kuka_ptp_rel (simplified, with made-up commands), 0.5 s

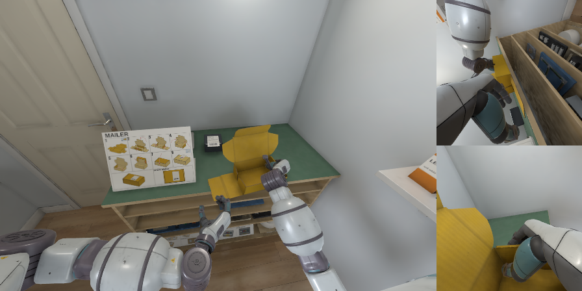R joints 14 19 -1 113 -26 -70 110, 681 -426 920, 77 1 -63, 6 -100 6, 26, tips 21 35 154, 30 81 155, 6 82 154. L joints 64 35 -107 131 -38 -77 15, 486 -44 932, 93 21 -31, -23 97 -4, 56, tips 21 -19 153, 30 -96 154, 6 -96 155. Torso joints 540. Base. Camera 150 -16 1530, 77 -14 -62, -18 -98 0

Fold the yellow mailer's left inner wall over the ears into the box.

R: PTP_REL {A1 -0.28, A2 -0.20, A3 -0.10, A4 -0.90, A5 -0.59, A6 1.12, A7 0.76}
R: GRIP(4.5)
R: SET_thumb({thumb_x 0.0, thumb_y 7.9, thumb_z -0.9})
R: SET_index({index_x 0.0, index_y -6.9, index_z -0.7})
R: SET_middle({middle_x 0.0, middle_y -7.5, middle_z 0.1})
L: PTP_REL {A1 -3.46, A2 -1.54, A3 -2.85, A4 -11.01, A5 -6.93, A6 4.46, A7 8.03}
L: GRIP(56.9)
